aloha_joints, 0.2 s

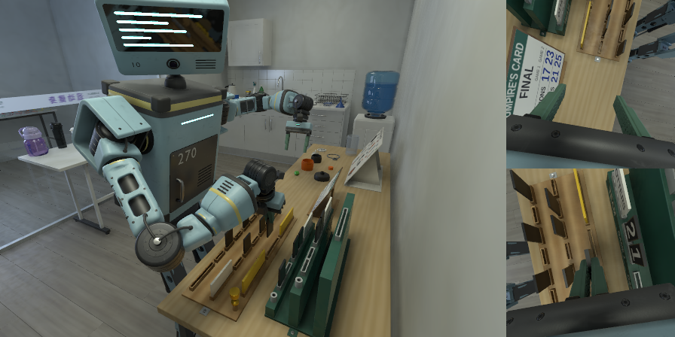R joints 61 23 -59 110 -114 91 -18, 388 -16 156, 0 38 -93, 100 0 0, 5. L joints 85 88 -69 116 -70 86 -61, 341 390 273, 0 -35 -94, -100 0 0, 77. Torso joints 505. Base. Camera 660 -675 632, -42 82 -38, 89 45 -1
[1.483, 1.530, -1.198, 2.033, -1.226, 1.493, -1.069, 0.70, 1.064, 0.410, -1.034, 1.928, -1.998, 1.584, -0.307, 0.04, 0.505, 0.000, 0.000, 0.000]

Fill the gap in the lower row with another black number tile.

[1.483, 1.530, -1.198, 2.032, -1.227, 1.493, -1.070, 0.70, 1.065, 0.480, -1.005, 1.831, -1.955, 1.538, -0.456, 0.00, 0.505, 0.000, 0.000, 0.000]
